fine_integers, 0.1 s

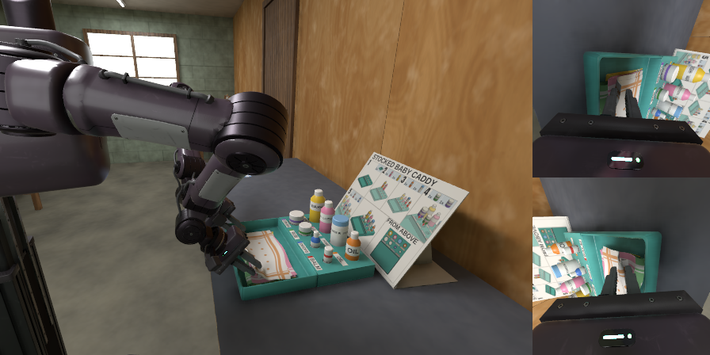R 433 -160 46, 71 -13 -69, -68 14 -72, 14. L 472 35 46, 71 -14 -69, 68 -13 72, 14. Base. Camera 185 -698 493, 44 84 -32, 89 -46 1
43347,-16029,4554,-15838,19357,-8165,1429,47212,3550,4572,18833,15521,6576,1431,0,0,0

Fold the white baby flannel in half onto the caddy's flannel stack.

42722,-15929,5158,-15839,19357,-8164,1429,46569,3683,5192,18816,15502,6583,1431,7,-6,0
